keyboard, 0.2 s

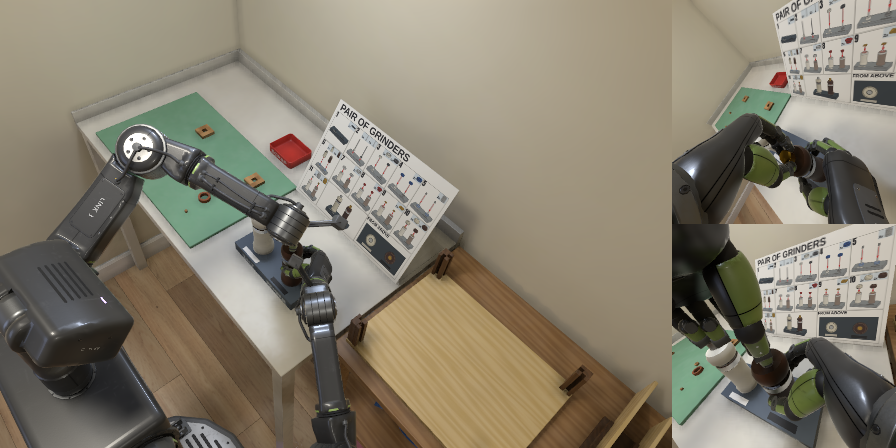R -25 1004 694, -60 61 51, 65 0 76, 41, tips 16 17 124, 24 73 126, 6 73 125, -10 43 56, -22 42 51. L -32 931 698, 0 100 1, 13 1 -99, 12, tips 16 -32 124, 25 -58 126, 6 -60 125, -9 -40 64, -21 -39 57. Base. Camera 1113, 6 78 63, 100 -7 0

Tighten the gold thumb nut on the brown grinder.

R> x15 L> f1 e23 x12 ring 0 0 -2 little 1 0 -2
